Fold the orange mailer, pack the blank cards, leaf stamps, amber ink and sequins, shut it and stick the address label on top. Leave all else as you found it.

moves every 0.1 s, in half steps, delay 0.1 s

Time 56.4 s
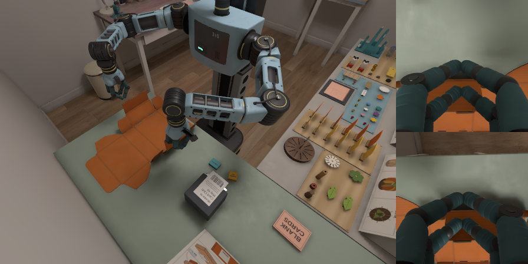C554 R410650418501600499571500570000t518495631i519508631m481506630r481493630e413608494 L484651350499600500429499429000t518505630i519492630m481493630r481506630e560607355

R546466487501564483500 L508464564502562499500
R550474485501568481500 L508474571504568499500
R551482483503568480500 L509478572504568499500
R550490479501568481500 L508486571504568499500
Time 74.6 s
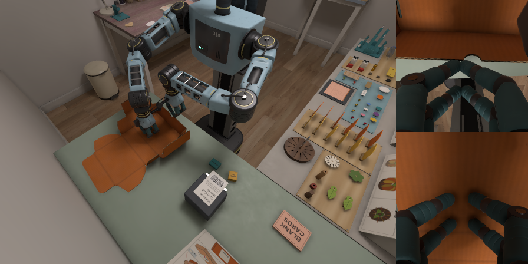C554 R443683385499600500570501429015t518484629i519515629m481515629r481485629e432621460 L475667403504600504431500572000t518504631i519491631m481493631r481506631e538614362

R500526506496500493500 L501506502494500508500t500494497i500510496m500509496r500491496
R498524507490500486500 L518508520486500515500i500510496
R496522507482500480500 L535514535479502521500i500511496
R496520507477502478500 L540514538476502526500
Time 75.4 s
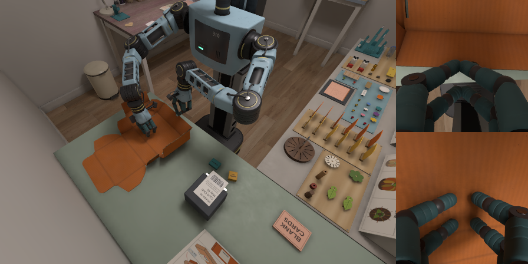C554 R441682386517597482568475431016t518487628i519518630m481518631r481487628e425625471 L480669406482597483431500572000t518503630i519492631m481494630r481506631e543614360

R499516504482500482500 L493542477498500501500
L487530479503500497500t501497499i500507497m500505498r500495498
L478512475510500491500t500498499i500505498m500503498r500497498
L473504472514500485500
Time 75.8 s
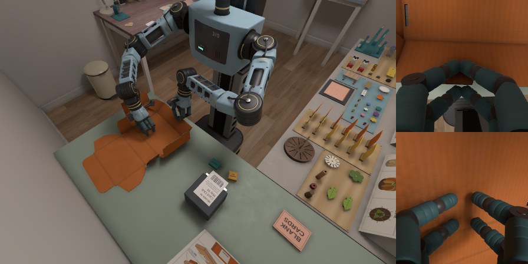C554 R441682387526593473565462434015t518488628i519518630m481519631r481488628e423627477 L479676402481597482431500572000t518504631i519492631m481494630r481506631e545616360

L470504469518500482500t500498499i500504498
L468510470520500482500m500503499
L470518469518500482500t500496499
L471522471516500485500t500498499
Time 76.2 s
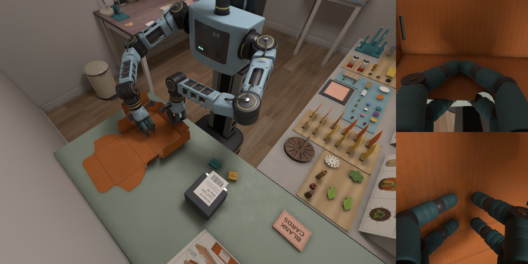C554 R441682387526593473565462434015t518488628i519518630m481519631r481488628e423627478 L474677397492599492431500572000t518504631i519492631m481493630r481506630e543616360

L476526476511500488500r500497499
L480528481508500491500
L488526487
L494522493
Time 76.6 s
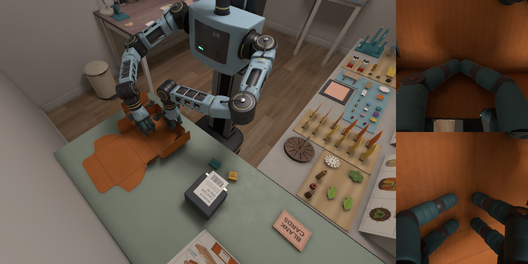C554 R441682387526593473565462434015t518487628i519518630m481519631r481488628e423627478 L470681394500600500431500573000t518504631i519492631m481493630r481506630e540617362

L497522497
L499520498
Lt500497499i500506498m500506498r500495498
Lt500494497i500510496m500509496r500491496
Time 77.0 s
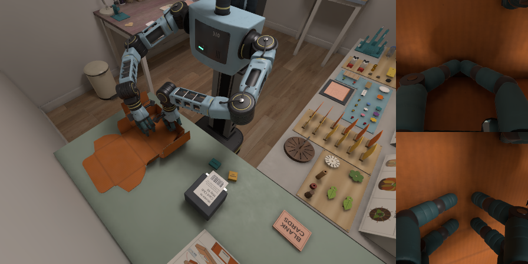C554 R441682387526593473565462434015t518487628i519518630m481519631r481488628e423627477 L470683394499600499431500573000t518504630i519491630m481493630r481506630e539618363

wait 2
R504498499m500501500 Lt500489495i500518491m500517491r500483491
R498476501502502501500t500492503i500502500m500502500r500491502 L499514498t500482489i500529482m500527482r500472482
R474452510508504506500t500491503i500504500m500504500r500490502 Lt501477486i500534477m500533476r500467476
R445432518514508513500t500494501m500504500r500493501 Li500534477
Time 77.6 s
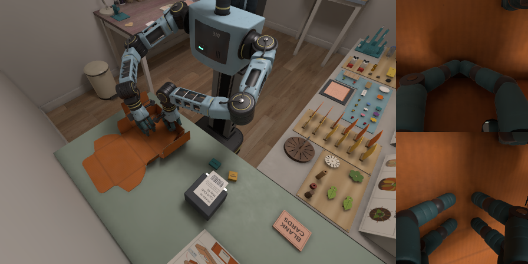C554 R441681387526593473565463434019t518483630i519519630m481519631r481484630e423627477 L470683393499600499431500573000t518503629i519493630m481495630r481505630e539618363

R426424526523508520500i500503501
R422426527531506528500
R422440527539502534500 L499512498505500494500
R427458528545500539500 L499512498508500491500
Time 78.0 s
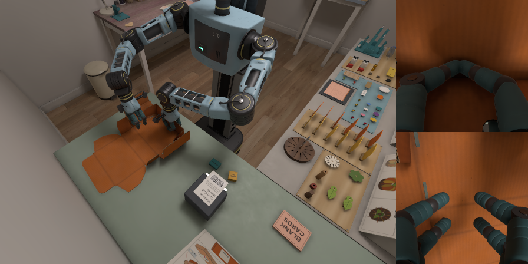C554 R430669391515598483565478427029t518477631i519523631m481523631r481478631e420619476 L470683393499600499431500573000t518502629i519493629m481495630r481505630e539618363

R429480529548500542500 L499512498508500491500
R437498527546500543500
R459522516532500530500
R484538501517500516500
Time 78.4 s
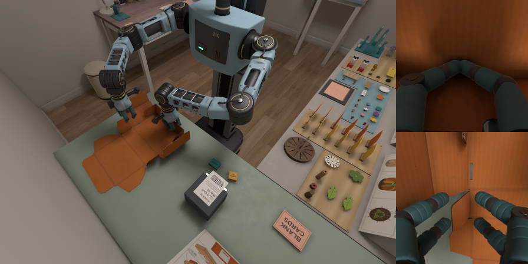C554 R417664396491599510566514426030t518477631i519523631m481523631r481477631e424610467 L469683393502600501431500573000t519502629i519493629m481495630r481505630e538618363

R508542485
R522532475
R521516479501500502500
R511506488
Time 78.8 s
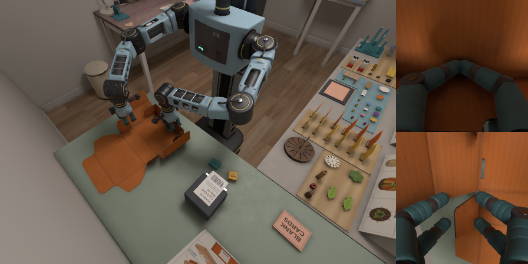C554 R416670395485597518565524428030t518477631i519523631m481523631r481477631e428612461 L469683393502600501431500573000t519502629i519493629m481495630r481505630e538618363

hold
hold
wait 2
R498502499
R498504499
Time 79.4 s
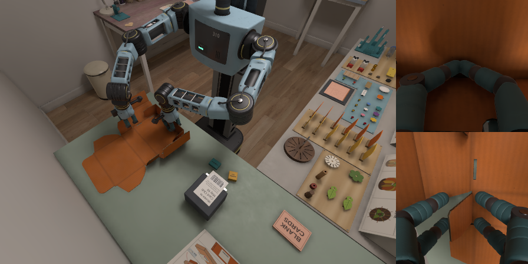C554 R418671394484597518565524428030t518477631i519523631m481523631r481477631e429612460 L469683393502600501431500573000t519502629i519493629m481495630r481505630e538618363

hold
hold
hold
Rm500492500r500507500
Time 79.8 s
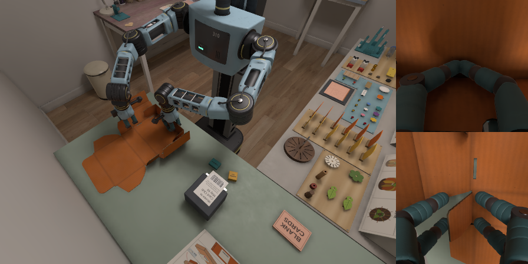C554 R417671394484597518565524428030t518477631i519523631m481523631r481477631e429612460 L469683393502600501431500573000t519502629i519493629m481495630r481505630e538618363

Rm500486496r500514496
Rm500486496r500514496
Rm500486495r500514495
Rm500487494r500513494
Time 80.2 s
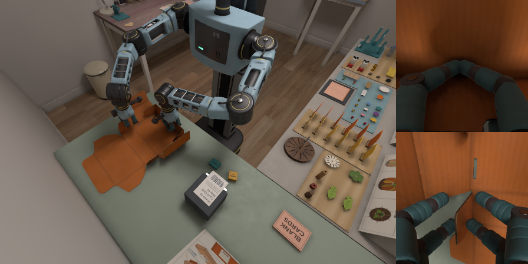C554 R417671394484597518565524428030t518477631i519523631m481511628r481489628e429612460 L469683393502600501431500573000t519502629i519493629m481495630r481505630e538618363

Rm500487494r500513494
Rm500487493r500513493
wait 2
R506498507
R512494513
R521494521m500488494
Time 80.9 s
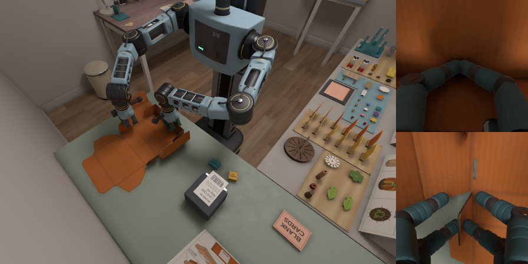C554 R418671394484597518565524428030t518477631i519523631m481507627r481492627e429612460 L469683393502600501431500573000t519502629i519493629m481495630r481505630e538618363

R526494526
R532498530
R537502535
R540510536
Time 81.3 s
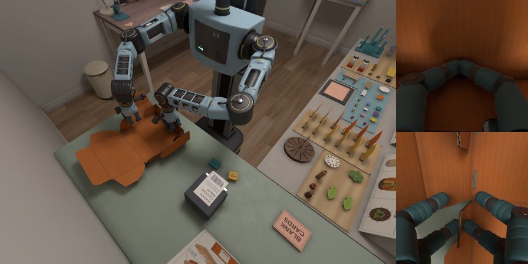C554 R421670397483597517565524427030t518477631i519523631m481507627r481492627e426613464 L469683393502600501432500573000t519502629i519493629m481495630r481504630e538618363

R540516538499500498500 L502512501503498497500
R540524536498500494500
R537532533496500493500
R529538529496500493500
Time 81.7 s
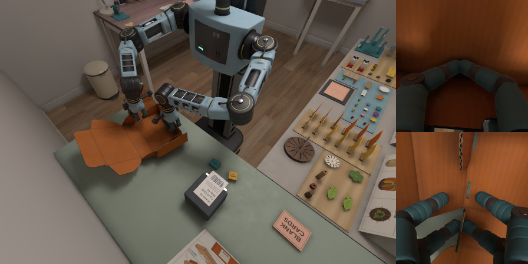C554 R428672403484597516565523427030t518477631i519523631m481506626r481492627e423614470 L469683393501600502431500573000t519502629i519493629m481495630r481504630e539618363

R524540524496500493500
R518538518
R512534511498500494500
R506526507
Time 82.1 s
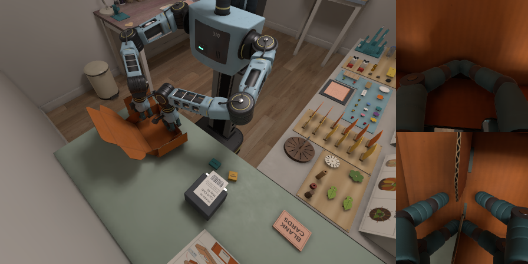C554 R433677408487598513565518426030t518477631i519523631m481505625r481491627e421618474 L469683393501600502431500573000t519502629i519493629m481495630r481504630e539619363

R502522506
hold
R499512502
hold
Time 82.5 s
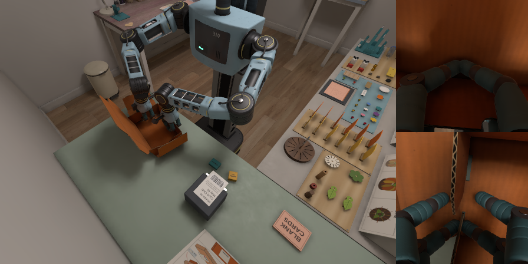C554 R434679409488598512565517426029t518478631i519523631m481505625r481491627e421619475 L469683393501600502431500573000t519502629i519493629m481495630r481504630e539619363

hold
hold
R507514510501512498500
R516520520501522498500
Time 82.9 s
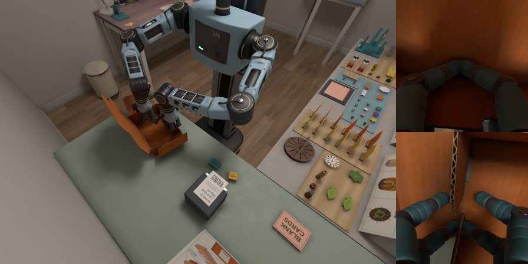C554 R434680409488599512565517426029t518478631i519523631m481505625r481491627e421619475 L469683393501600502431500573000t519502629i519493629m481495630r481504630e539619363

R516520520502520499500
R512512513502512499500
hold
L500512500
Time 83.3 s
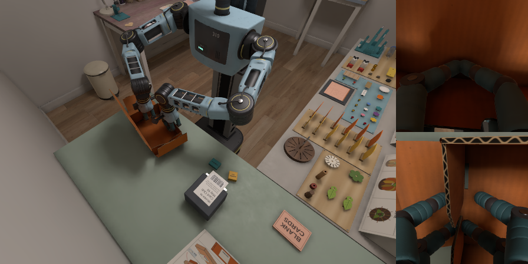C554 R436681411489598514557517420028t518478631i519522631m481505626r481491627e421621477 L470683393501600502432500573000t519502629i519493629m481495630r481504630e539618363

Ri500502501
Rt500506500i500492500
Rt500513500i500491499
Rt500511500
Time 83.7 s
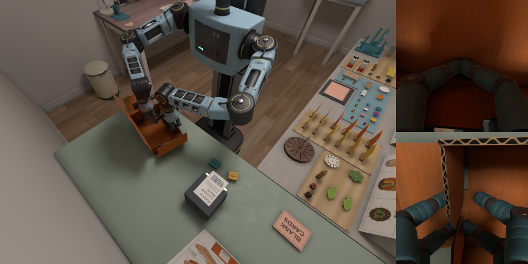C554 R436681411490599514557517419023t518480631i519519631m481505626r481491627e421621477 L470683393501600502432500573000t519502629i519493629m481495630r481504630e539618363

Rt500505501i500498500
Rt500498502i500497500
Rt500496503m500491496
Rt501495503r500514493
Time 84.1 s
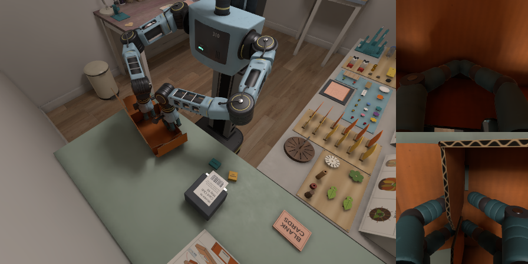C554 R436682411490598514557518420009t518489631i519514631m481505626r481491627e421621477 L470683393501600502432500573000t519502629i519493629m481495630r481504630e539618363

hold
hold
hold
hold
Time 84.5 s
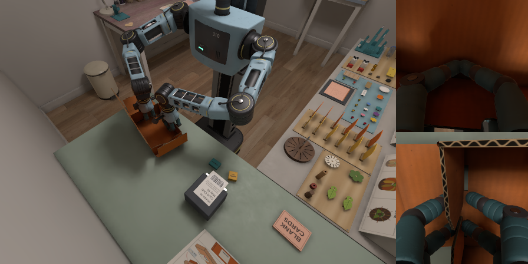C554 R436682411490598514557518420009t519487633i519512630m481506626r481492627e421621477 L470683393501600502432500573000t519502629i519493629m481495630r481504630e539618363

R501506502503498495500 L500514500501498498500
R498508501507498490500 L500514500498498501500t500473481i500540468m500538467r500462467
R496508499510500485500 L502514501497498503500t500472479i500541465m500540464r500461464
R496510499513500482500 L502514501497498503500
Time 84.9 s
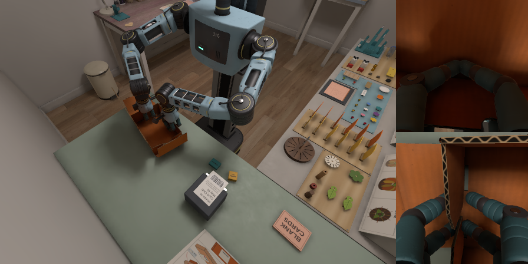C554 R436682411493598516558517420009t519486633i519512630m481506626r481492627e421621476 L470683393500600501432500573000t519502629i519493629m481495630r481504630e539618363

hold
R498508501506500492500 Lr500460463
hold
hold
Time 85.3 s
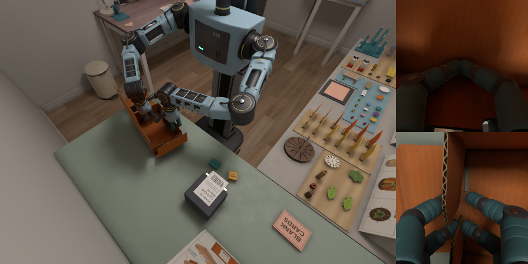C554 R436682411500598521559517421010t519486633i519512630m481506626r481492627e422621474 L470683393498600499431499573000t519502629i519493629m481495630r481504630e540618362

hold
Rt500520490i500484492
Rt500522489i500482492
Ri500483491
Rt500513493i500483491r500514493
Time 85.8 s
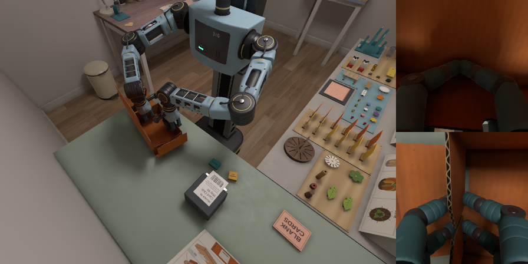C554 R436682411500598521559517421000t519494630i519507629m481506626r481492627e422621474 L470683393498600499431499573000t519502629i519493629m481495630r481504630e540618362

Rm500490495
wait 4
R498506499503500495500 L502494501t500477483i500537471m500535470r500465470
R498506499506500492500 L505470503t500499497i500514492m500512491r500488491
L507434504t500525502i500480502m500478501r500522501
R498508501503500495500 L508404506502498499500t500531503i500467502m500465502r500535502
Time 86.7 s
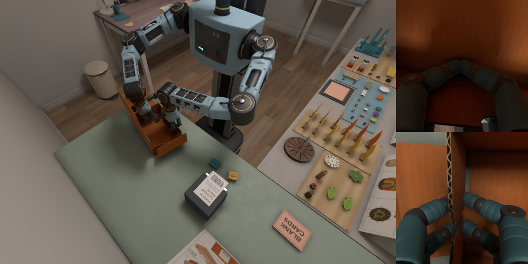C554 R436682411502597522559517421000t519494630i519507628m481506626r481492627e422621474 L470682393499600499431499573000t519503629i519493629m481495630r481505630e540618362

L509392502503492497500t500529502m500467502r500534502
L508396491507482494500t500519500
L508414477513466488500
L509432466518450482500
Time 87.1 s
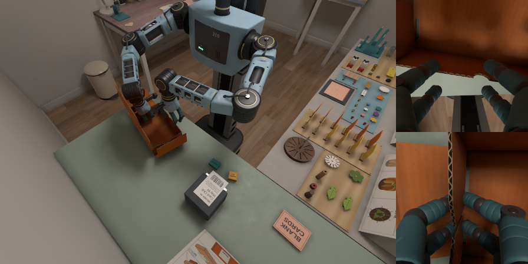C554 R436682411503597523560517421000t519494630i519507628m481506626r481492627e423621473 L471664393500600501428499569055t519535631i519464632m481464631r481536632e541611360

L510446457521442479500e507476494
Re501496496 L510450455521438479500
L512452455522438481500
L512450455522436481500
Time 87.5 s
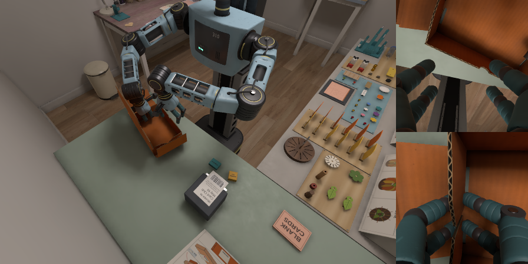C554 R436682411503597523560517421000t519494630i519507628m481506626r481492627e422622473 L473653387508599514410501543063t519540631i519461631m481460631r481540631e542606359

L512454457523438479500
L512452455523438479500
L512454455523438479500
L512456455522438481500
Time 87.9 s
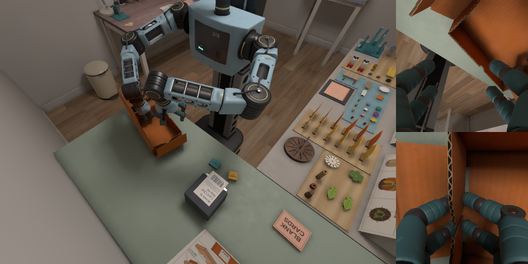C554 R436682411503597523560517422000t519494630i519507628m481506626r481492627e422620473 L475644379511594532401510506063t519540631i519461631m481460631r481540631e545604358

L514464456522438481500
L514472456522438481500
L514482454521438479500
L514488454521438479500
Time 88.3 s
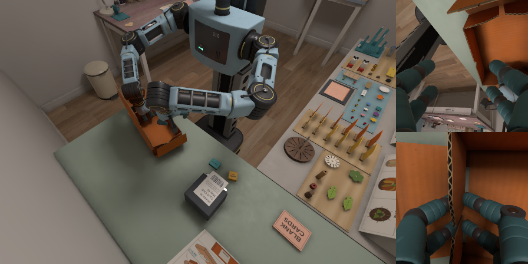C554 R436682411503597523560517422000t519494630i519507628m481506626r481492627e422620473 L478637371506588548407523470063t519540631i519461631m481460631r481540631e549603357

L514496456523438479500
L513502459522438481500
L513510459522438481500
L513514461522438481500
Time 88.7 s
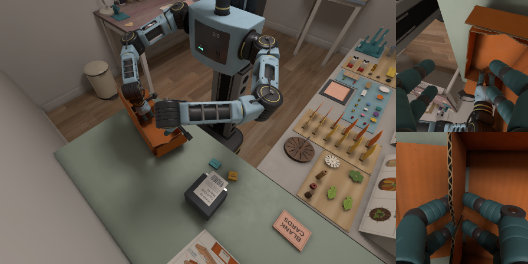C554 R436682411503597523560517421000t519494630i519507628m481506626r481492627e422620473 L480636363496580560428539442063t519540631i519461631m481460631r481540631e553604356

L515520458523438481500
L515526458522438481500
L515532458522438481500
L513534461522438481500
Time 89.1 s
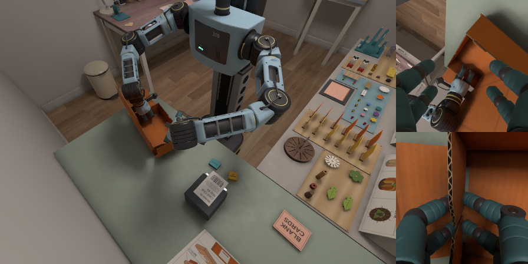C554 R436682411503597523560517421000t519494630i519507628m481506626r481492627e422620473 L482639356480572566460555427063t519540631i519461631m481460631r481540631e560607355

L513536461521438479500
L513536461523438479500
L515536458522438481500
L515534460522438481500
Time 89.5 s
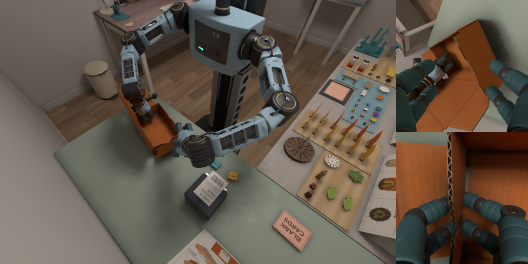C554 R436682411503597523560517421000t519494630i519507628m481506626r481492627e422621473 L484645348464567565496568427063t519540631i519461631m481460631r481540631e568610355

L513534461522438481500
L512532463520442482500
R499508502 L507524475515458487500
hold
